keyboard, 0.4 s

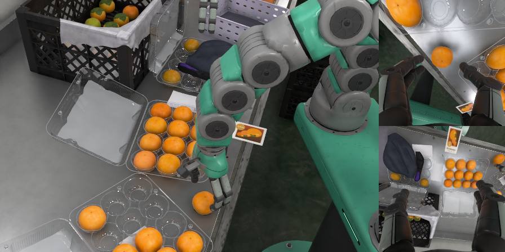R 72 531 956, 0 100 0, -7 0 -100, 126, tips 0 -75 146, 12 74 147, -12 74 147. L 78 797 612, 0 100 0, -57 0 82, 69, tips 0 44 146, 12 -43 147, -12 -43 147. Camera 866, 4 70 72, 100 -5 0

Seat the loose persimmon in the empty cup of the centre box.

L> d1 f24 x14 thumb 0 -7 0 index 0 6 0 middle 0 6 0
